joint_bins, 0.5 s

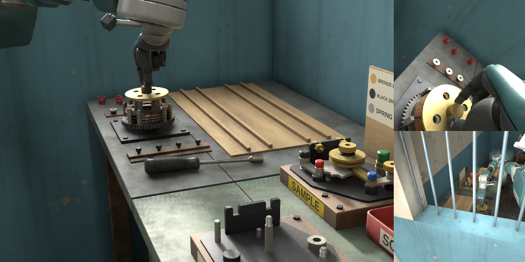R joints 81 76 -99 140 86 -40 -17, 326 -98 101, 2 7 -100, 24 97 7, 9, tips 15 30 124, 15 63 125, 7 45 63, -10 43 56, -22 42 51. Torso joints 670. Base. Camera -208 -1208 411, 49 81 -33, 85 -52 -3

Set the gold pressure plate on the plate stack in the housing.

123 126 125 126 119 131 130 0 128 128 128 128 128 128 128 128 128 128 128 128 128 128 128 128 128 128 128
